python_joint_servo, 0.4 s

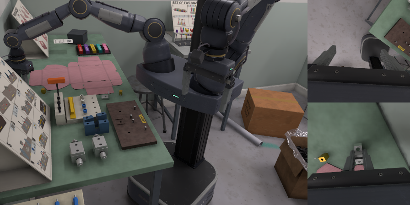R joints 34 63 1 41 -19 67 -56, 567 -542 30, 0 0 -100, 49 -87 0, 18. L joints 4 12 -1 93 -21 74 0, 433 316 287, 0 0 -100, 0 -100 0, 110. Torso joints 537. Base. Camera 993 593 633, -67 -53 -52, -66 75 7
right.servo_j([0.585, 1.092, 0.016, 0.708, -0.334, 1.165, -0.980])
right.gripper.move(0.018)
left.servo_j([0.074, 0.211, -0.015, 1.623, -0.359, 1.293, 0.008])
left.gripper.move(0.110)
torso.move(0.537)
base.move(0.000, 0.000, 0.000)

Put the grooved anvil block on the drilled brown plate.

right.servo_j([0.504, 0.852, 0.020, 0.941, -0.347, 1.198, -0.959])
right.gripper.move(0.000)
base.move(0.000, 0.000, 0.001)
